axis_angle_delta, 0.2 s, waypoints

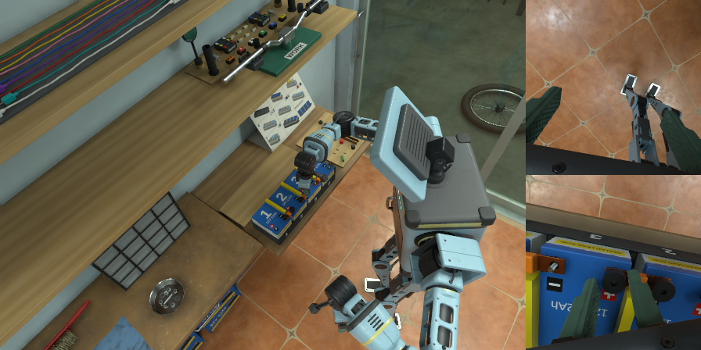R 436 -183 128, 0 0 -100, 16 99 0, 30. L 312 381 229, 0 0 -100, 15 -99 0, 104. Base. Camera 357 728 1474, 17 -59 -79, -98 -10 -14

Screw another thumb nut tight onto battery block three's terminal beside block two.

right position: 0.0 0.0 0.0; rotation: 0.00 0.00 1.00 28.3
left position: 0.0 0.0 0.0
base: 0.0 0.0 0.0
